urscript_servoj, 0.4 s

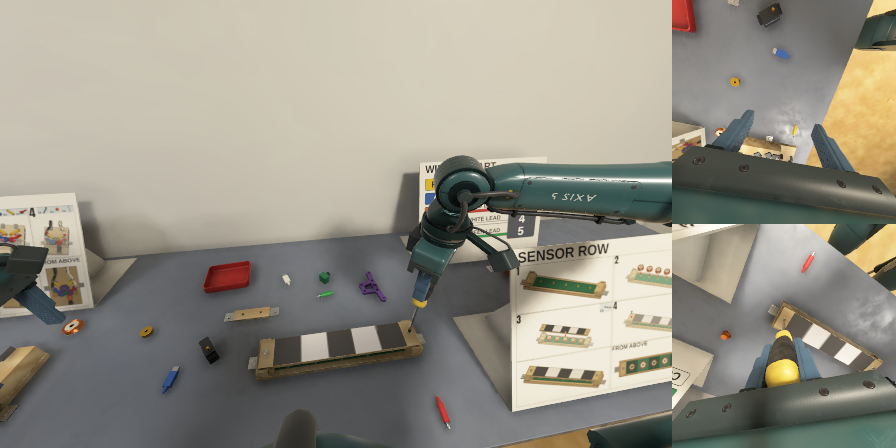R joints 112 57 -106 124 -78 85 -158, 369 -211 186, 0 1 -100, -68 73 0, 29. L joints 119 88 -105 123 -82 102 -55, 328 386 212, 0 0 -100, -100 0 0, 80. Torso joints 423. Base. Head -8 34. Camera 117 -12 519, 82 -11 -56, -14 -99 0
servoj([1.9605, 0.9876, -1.8518, 2.1647, -1.3683, 1.4834, -2.7495]) # right
rq_move(188) # right
servoj([2.0747, 1.5419, -1.8252, 2.1432, -1.4237, 1.7725, -0.9568]) # left
rq_move(69) # left
set_torso([0.423])
set_base([0.000, 0.000, 0.0000])
set_head([-0.1376, 0.6002])

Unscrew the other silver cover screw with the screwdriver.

servoj([1.9638, 0.9890, -1.8523, 2.1638, -1.3645, 1.4850, -2.8742]) # right
rq_move(255) # right
servoj([2.0767, 1.5396, -1.8234, 2.1415, -1.4212, 1.7753, -0.9558]) # left
set_torso([0.422])
set_base([0.000, 0.000, -0.0001])
set_head([-0.1369, 0.5986])
